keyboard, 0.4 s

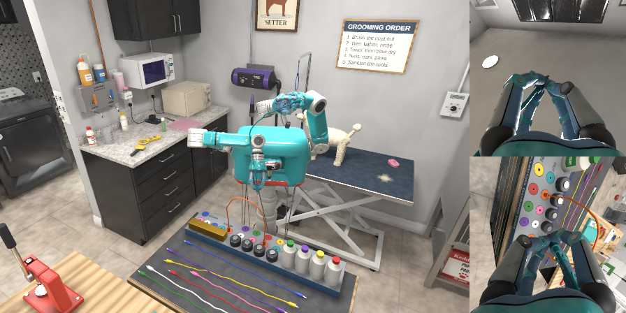R 99 746 1050, -2 84 -54, -75 -37 -55, 6, tips 0 -4 121, 12 0 121, 0 15 122, -6 0 122. L 228 314 985, 46 -41 -78, 83 50 23, 4, tips 0 1 122, 14 0 122, 0 -16 123, -7 0 123. Base. Camera 1923, 0 48 88, 100 1 0

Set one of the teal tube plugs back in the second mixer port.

R> a35 f37 w13 i3 e6 l1 x6 L> d13 f95 s12 i12 j17 x4 middle 0 0 1
